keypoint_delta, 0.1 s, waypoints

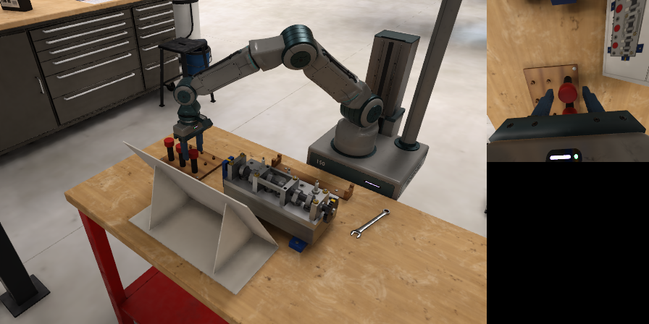R -171 687 1021, 0 100 1, -61 0 -79, 56. Base. Camera 783, 0 58 81, 100 0 0

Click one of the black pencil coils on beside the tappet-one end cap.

R500507500500500498499499499 B500500500
